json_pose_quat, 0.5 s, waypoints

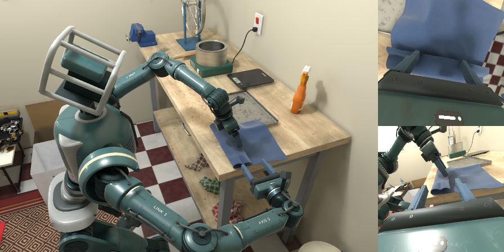R 521 -256 939, 1 100 1, 100 -1 0, 68. L 536 -69 923, 37 0 -93, 0 -100 0, 100. Base. Camera 78 -832 1647, 27 75 -61, 94 -34 -1
{"right": {"position": [0.521, -0.256, 0.939], "rotation": [0.499, -0.501, -0.496, -0.504], "gripper": 0.068}, "left": {"position": [0.536, -0.069, 0.923], "rotation": [0.001, -0.982, 0.000, -0.189], "gripper": 0.100}, "base": [0.000, 0.000, 0.000]}

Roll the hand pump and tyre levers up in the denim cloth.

{"right": {"position": [0.513, -0.241, 0.897], "rotation": [0.496, -0.502, -0.499, -0.503]}}
